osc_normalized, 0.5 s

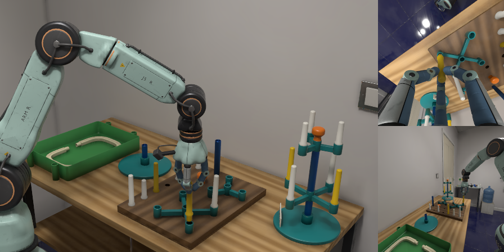R 194 -417 175, 4 1 -100, 99 9 4, 8, tips 0 -12 145, 12 7 146, -10 6 146. Base. Camera -902 -734 821, 89 26 -38, 29 -96 2

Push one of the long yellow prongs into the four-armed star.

[-0.008, -0.001, -0.078, 0.016, -0.034, 0.000, 0.72, 0.000, 0.000, 0.000, 0.000, 0.000, 0.000, 0.000, 0.000, 0.000, 0.000, 0.000, 0.000]
